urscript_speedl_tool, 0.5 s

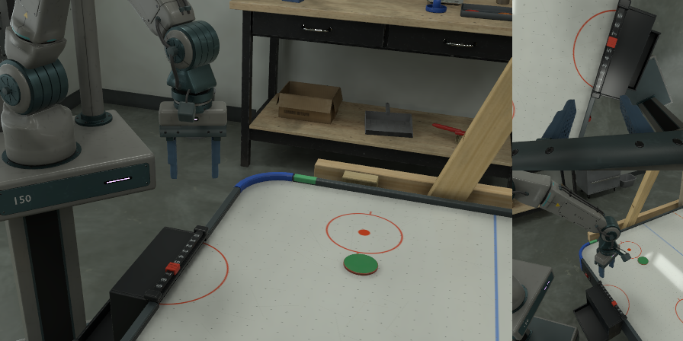R -96 521 1029, 0 100 0, -100 0 -7, 60. Camera 1595, 1 45 89, 100 -2 0

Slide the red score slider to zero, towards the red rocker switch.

speedl(in_tool([0.129, 0.054, 0.158, 0.00, 0.00, 0.59]), a=5)
rq_move(150)
